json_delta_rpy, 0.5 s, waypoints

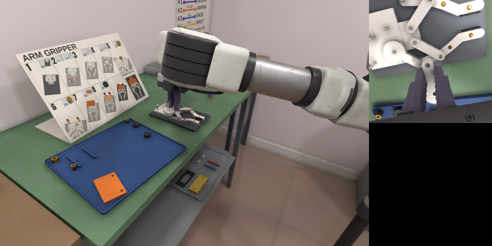R 776 -115 72, -1 0 -100, -100 -2 1, 13. Base. Camera 362 499 467, 43 -73 -53, -85 -53 4

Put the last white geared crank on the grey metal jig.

{"arm": {"position": {"x": 16.8, "y": -49.9, "z": -0.4}, "rotation": {"roll": -0.1, "pitch": -0.5, "yaw": -29.2}, "grip": 0.00}, "base": {"forward": -0.1, "left": 0.0, "turn_left": 0.0}}
